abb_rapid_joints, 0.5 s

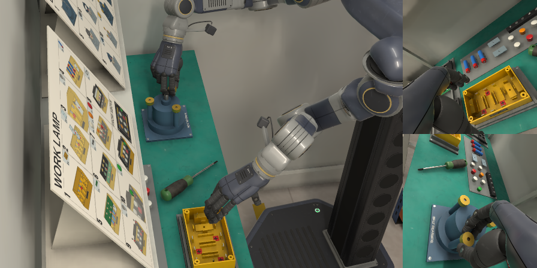R joints 75 55 -82 96 80 -73 -44, 447 -255 880, -1 0 -100, 54 84 -1, 16, tips 20 31 123, 24 62 125, 6 61 124, -10 41 57, -21 40 52. L joints -49 40 76 125 -18 -100 -44, 425 248 939, 0 0 -100, -100 0 0, 96, tips 15 12 123, 21 -106 124, 4 -106 125, -13 -107 122, -28 -104 102. Torso joints 580. Base. Camera 794 1168 2146, -21 -68 -70, -96 27 3
T_ROB_R: MoveAbsJ [75.3,54.5,-82.0,96.0,80.1,-73.2,-43.6], vmax, fine, tool0;
T_ROB_R: g_MoveTo 15.6;
T_ROB_R: Set_thumb [20.1,30.8,123.2];
T_ROB_R: Set_index [23.8,62.3,124.6];
T_ROB_R: Set_middle [5.7,60.5,123.6];
T_ROB_R: Set_ring [-9.5,40.9,57.2];
T_ROB_R: Set_little [-21.2,40.1,51.9];
T_ROB_L: MoveAbsJ [-49.0,39.6,76.2,124.6,-18.0,-99.9,-43.8], vmax, fine, tool0;
T_ROB_L: g_MoveTo 96.0;
T_ROB_L: Set_thumb [15.1,12.0,123.1];
T_ROB_L: Set_index [21.1,-105.7,124.2];
T_ROB_L: Set_middle [4.0,-106.2,125.3];
T_ROB_L: Set_ring [-12.5,-106.9,121.6];
T_ROB_L: Set_little [-28.1,-104.4,102.2];
Set_torso [580.3];
Set_base [0.0,0.0,0.0];

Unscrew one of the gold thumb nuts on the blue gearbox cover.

T_ROB_R: MoveAbsJ [55.2,64.8,-78.4,70.7,99.4,-97.1,-96.3], vmax, fine, tool0;
T_ROB_R: g_MoveTo 0.0;
T_ROB_R: Set_thumb [13.3,43.8,119.9];
T_ROB_R: Set_index [21.6,49.6,120.8];
T_ROB_R: Set_middle [6.2,54.0,122.2];
T_ROB_R: Set_ring [-10.1,43.4,55.8];
T_ROB_R: Set_little [-21.4,41.4,50.7];
T_ROB_L: MoveAbsJ [-49.4,39.5,76.3,125.1,-18.1,-100.0,-43.7], vmax, fine, tool0;
Set_base [0.3,0.0,0.0];
